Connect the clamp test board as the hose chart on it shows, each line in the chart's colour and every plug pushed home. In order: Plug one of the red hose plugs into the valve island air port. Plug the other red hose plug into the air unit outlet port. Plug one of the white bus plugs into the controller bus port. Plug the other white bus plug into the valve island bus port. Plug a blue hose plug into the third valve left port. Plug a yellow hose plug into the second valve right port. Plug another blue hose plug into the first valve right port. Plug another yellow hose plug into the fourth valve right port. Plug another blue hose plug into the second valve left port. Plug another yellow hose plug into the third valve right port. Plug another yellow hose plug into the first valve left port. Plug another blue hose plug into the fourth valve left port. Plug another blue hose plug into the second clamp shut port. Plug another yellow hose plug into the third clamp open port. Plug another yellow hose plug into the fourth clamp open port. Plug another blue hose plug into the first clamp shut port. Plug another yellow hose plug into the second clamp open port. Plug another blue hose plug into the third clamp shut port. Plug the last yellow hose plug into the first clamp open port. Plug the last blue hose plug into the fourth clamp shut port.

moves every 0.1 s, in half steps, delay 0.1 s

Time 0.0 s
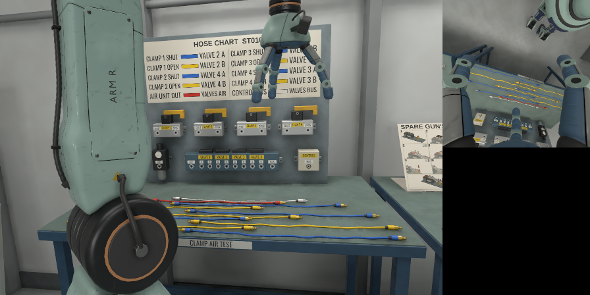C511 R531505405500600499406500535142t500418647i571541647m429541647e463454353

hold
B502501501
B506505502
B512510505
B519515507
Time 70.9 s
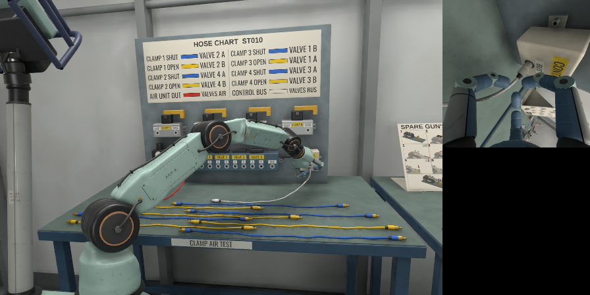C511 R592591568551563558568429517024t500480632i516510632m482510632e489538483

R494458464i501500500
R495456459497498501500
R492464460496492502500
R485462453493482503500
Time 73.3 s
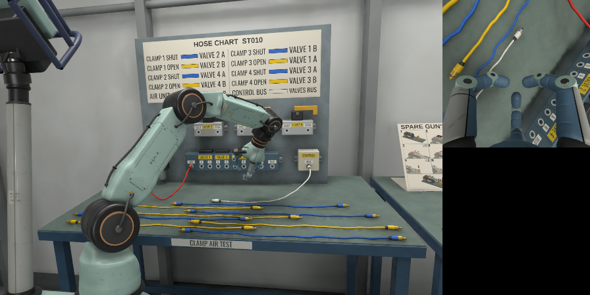C511 R515588543461588528496468595025t500480632i517510632m482511632e472514476

R428526495489466507500
R439548495491474506500
R454568498493484503500
R471568501
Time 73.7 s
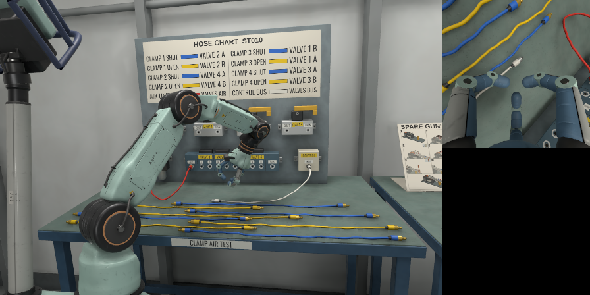C511 R500596542452587512477474594025t500480632i517510632m482511632e468515480

R486556500499498502500
R493538500
R497522501
R497510501
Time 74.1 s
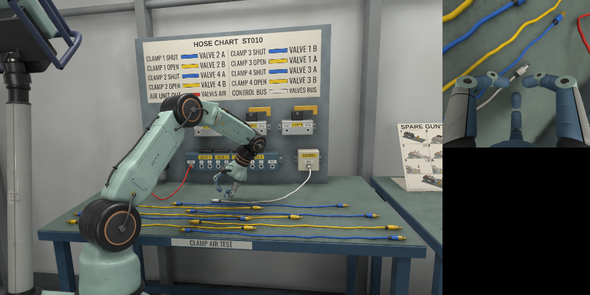C511 R497607543451587510475475593025t500480632i517510632m482511632e469517483

R500504500
R500502500
hold
hold
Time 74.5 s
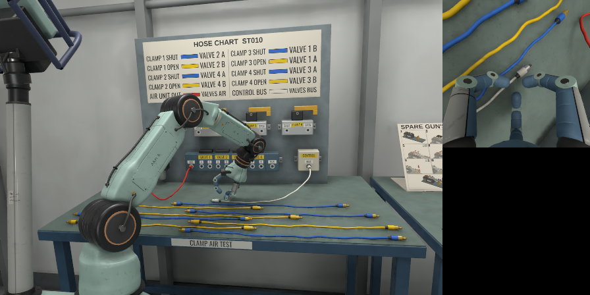C511 R497608543451587510475475593025t500480632i517510632m482511632e469518483

hold
R497502501
R494504501
R493506503
R493508503
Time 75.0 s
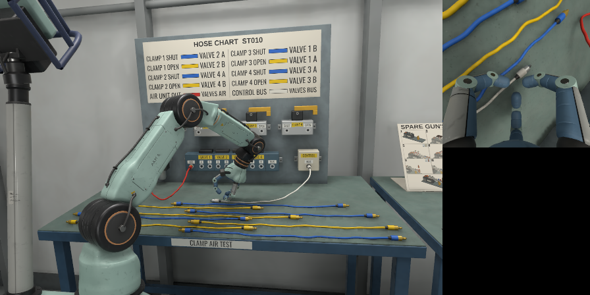C511 R496608543451587510475475594025t500480632i517510632m482511632e468518483

R492508502
R492508502
R493508503
R493508503
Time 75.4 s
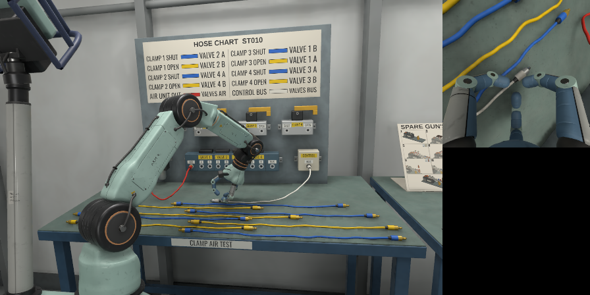C511 R494610543451587510475475593025t500480632i517510632m482511632e468518484

R491508504
R491506504
R493508503500498500500
R494510501
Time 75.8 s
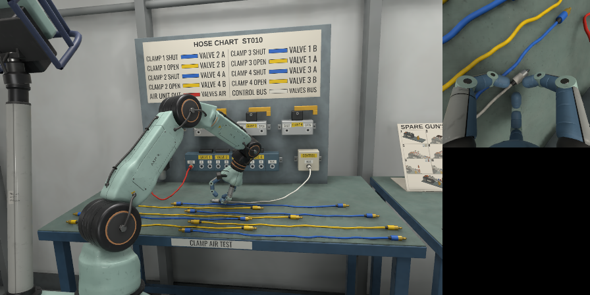C511 R492612544451587510475475593025t500480632i517510632m482511632e467518484

R496510502
R497508501
R500510500
R500500500t500500501
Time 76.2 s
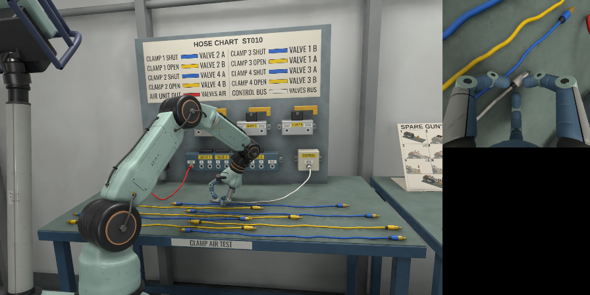C511 R492614544451587510474475593024t500480631i517510632m482511632e467518485

Rm501499501
Rt500499502
hold
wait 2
R500506500t500504501i496498500m505497500
